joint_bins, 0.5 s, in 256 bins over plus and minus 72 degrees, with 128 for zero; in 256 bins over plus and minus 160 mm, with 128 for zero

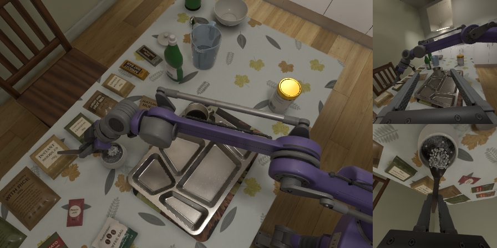R joints -2 72 91 26 49 -40, 849 -71 127, 57 35 -74, -50 86 2, 15. L joints 21 30 135 87 101 77, 471 123 285, 18 -98 -7, -98 -17 -11, 80. Torso joints 311. Camera 468 64 904, 13 -39 -91, -94 -34 1

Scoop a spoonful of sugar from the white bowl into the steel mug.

128 127 128 128 128 128 0 128 128 128 128 128 128 255 128
